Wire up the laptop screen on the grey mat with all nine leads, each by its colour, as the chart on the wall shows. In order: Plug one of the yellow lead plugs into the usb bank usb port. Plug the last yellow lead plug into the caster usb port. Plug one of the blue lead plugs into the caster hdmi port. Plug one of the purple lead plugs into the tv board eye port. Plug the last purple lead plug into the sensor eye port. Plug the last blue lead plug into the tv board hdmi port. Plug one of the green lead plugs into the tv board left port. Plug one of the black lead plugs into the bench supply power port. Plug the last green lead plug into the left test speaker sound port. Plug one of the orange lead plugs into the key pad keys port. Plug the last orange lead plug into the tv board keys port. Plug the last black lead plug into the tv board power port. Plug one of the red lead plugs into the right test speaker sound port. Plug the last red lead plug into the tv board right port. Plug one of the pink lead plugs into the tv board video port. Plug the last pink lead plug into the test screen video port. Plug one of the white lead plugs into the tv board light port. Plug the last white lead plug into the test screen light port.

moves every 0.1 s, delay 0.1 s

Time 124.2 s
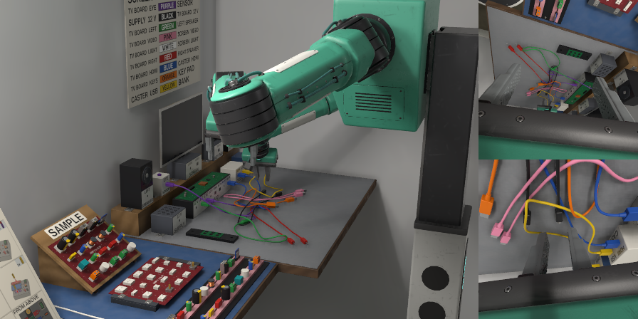C516 R522684808512587549403500524025e599606814 L497620651503590544403492523093e507563535

L483471462504515499506
L487476469504512499500
L492483478503509500500
L496491489
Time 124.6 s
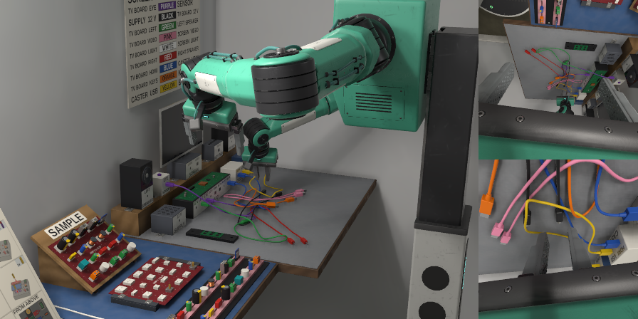C516 R522684808512587549403500524025e598606814 L489608635514587548410491542110e522550525

L500497497
hold
hold
hold
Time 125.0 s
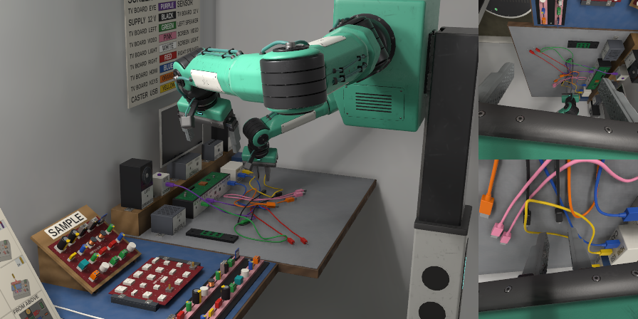C516 R522684808512587549403500524025e598606814 L487606632516586549412490546110e524549524

R501499500
hold
L501500501
hold
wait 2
